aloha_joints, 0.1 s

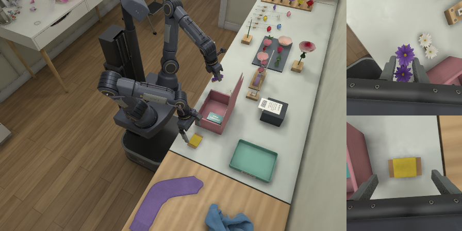R joints 4 2 20 113 -32 56 34, 415 -206 76, 32 -3 -95, -9 -100 0, 109. L joints 36 -3 54 117 -33 58 87, 389 205 84, 33 10 -94, 79 -57 22, 33. Torso joints 297. Base. Camera 668 -806 1117, -30 50 -81, 88 46 -4
[0.621, -0.055, 0.944, 2.038, -0.572, 1.011, 1.522, 0.30, 0.068, 0.029, 0.342, 1.978, -0.552, 0.969, 0.585, 0.99, 0.297, 0.000, 0.000, 0.000]

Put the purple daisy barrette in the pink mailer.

[0.572, -0.180, 0.837, 2.062, -0.369, 0.894, 1.193, 0.26, 0.068, 0.029, 0.342, 1.979, -0.553, 0.969, 0.585, 0.99, 0.297, 0.000, 0.000, 0.000]
